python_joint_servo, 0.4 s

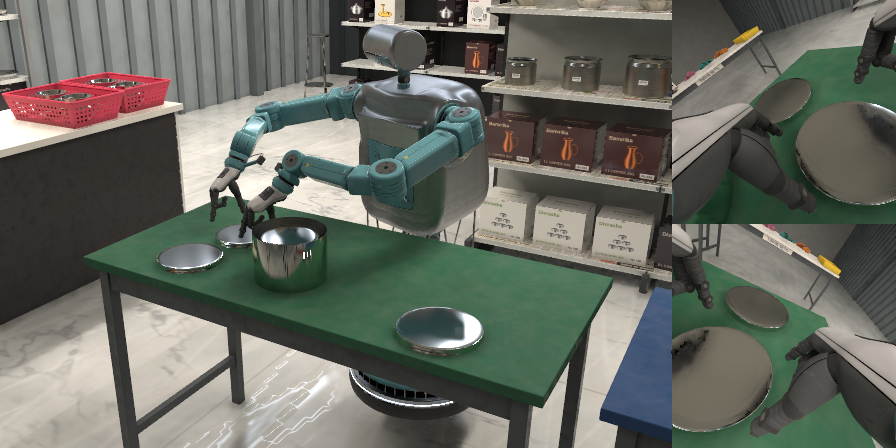R joints 79 57 -77 103 55 -53 57, 586 -242 55, 0 22 -98, 100 1 0, 65, tips 15 -7 124, 15 101 125, 6 44 74. L joints 81 5 -81 81 36 -73 82, 585 -76 54, 0 -22 -97, -100 0 0, 64, tips 15 7 124, 15 -101 125, 6 -44 75. Torso joints 234. Base. Camera 1583 1555 803, -58 -73 -36, -78 62 -1
right.servo_j([1.373, 0.987, -1.352, 1.789, 0.959, -0.929, 0.993])
right.gripper.move(0.065)
right.move_thumb(0.015, -0.007, 0.124)
right.move_index(0.015, 0.101, 0.125)
right.move_middle(0.006, 0.044, 0.074)
left.servo_j([1.422, 0.096, -1.419, 1.415, 0.633, -1.272, 1.433])
left.gripper.move(0.064)
left.move_thumb(0.015, 0.007, 0.124)
left.move_index(0.015, -0.101, 0.125)
left.move_middle(0.006, -0.044, 0.075)
torso.move(0.234)
base.move(0.000, 0.000, 0.000)

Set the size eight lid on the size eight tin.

right.servo_j([1.354, 0.982, -1.356, 1.778, 0.939, -0.912, 1.000])
right.gripper.move(0.064)
right.move_middle(0.006, 0.043, 0.074)
left.servo_j([1.404, 0.090, -1.426, 1.402, 0.615, -1.254, 1.437])
